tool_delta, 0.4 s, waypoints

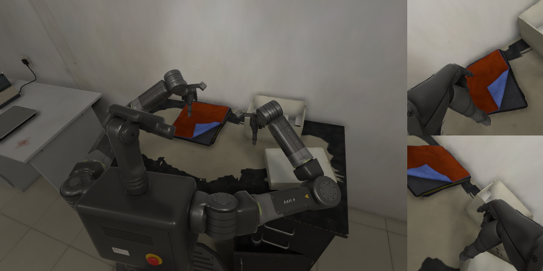R 144 721 731, -11 99 -2, 4 2 100, 72, tips 15 -12 123, 16 105 124, 6 44 74, -10 40 66, -22 39 60. L -118 648 862, 0 100 0, -22 0 -97, 72, tips 15 12 123, 16 -105 124, 6 -44 74, -10 -40 66, -22 -39 60. Base. Camera 870, -7 70 71, 99 10 0

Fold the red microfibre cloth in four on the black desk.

R566532486498488488499t500500500i500500500m500500500r500499500l501500500 L500500500500500500499t500500500i500500500m500500500r500500500l501500501 B500500500
